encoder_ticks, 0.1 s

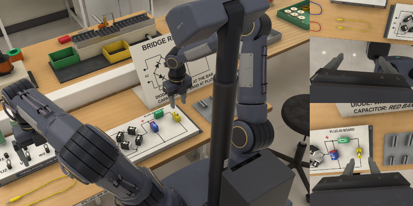R joints -2 27 14 106 -31 56 34, 432 -154 115, 0 0 -100, 0 -100 0, 42. L joints 0 -13 -15 101 -23 86 -15, 287 393 290, 0 0 -100, 0 -100 0, 110. Torso joints 530. Base. Camera -460 377 1015, 68 -33 -65, -49 -87 -8
2029,2355,2205,3259,1694,2690,2433,42,2053,1901,1879,3201,1790,3027,1883,110,530,0,0,2048

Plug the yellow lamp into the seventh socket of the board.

2069,2274,2211,3271,1728,2739,2361,42,2053,1901,1879,3202,1790,3026,1883,110,530,0,0,2048
